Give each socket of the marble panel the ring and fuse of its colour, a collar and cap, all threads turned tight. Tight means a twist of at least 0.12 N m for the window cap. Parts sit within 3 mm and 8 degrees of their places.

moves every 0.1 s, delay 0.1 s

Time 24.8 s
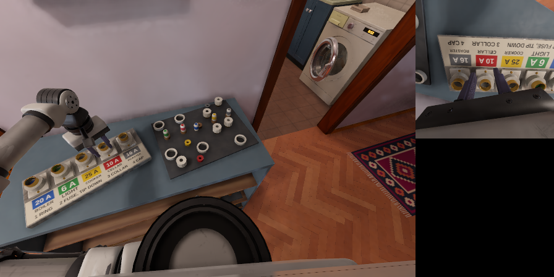C554 R408631334499600500438500421038e410566244

R552500517
R552500517
R553501517499500500500
R553500517
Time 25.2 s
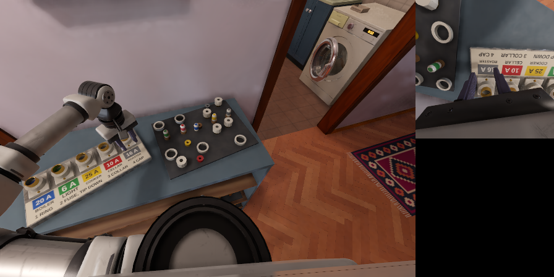C554 R430631341500600500438500421038e410566253

R553500517
R552500516
R552501516
R552502517
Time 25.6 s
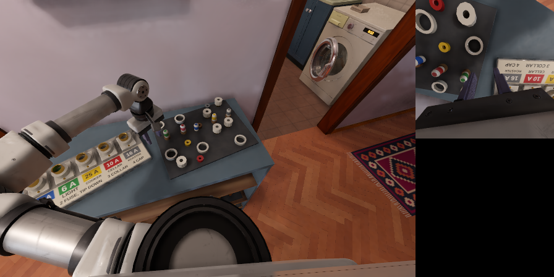C554 R450631347499600500438499421038e412565267

R550503517
R544506514
R535509511
R524510507
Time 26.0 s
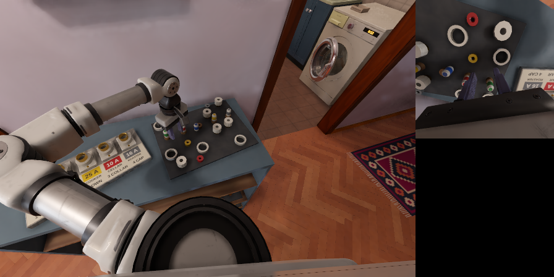C554 R471632354500600499438499421038e417565284

R514509505
R506505502
R502502501
hold
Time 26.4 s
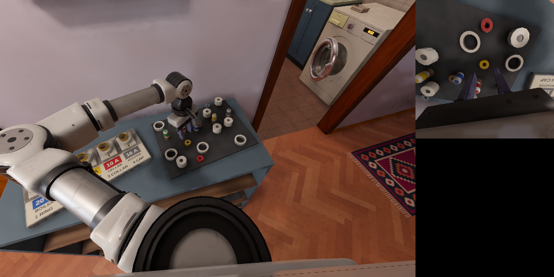C554 R480636356500600499438499421038e420567290

R500500500
R500501500
R500506500
R500513500
R500521500
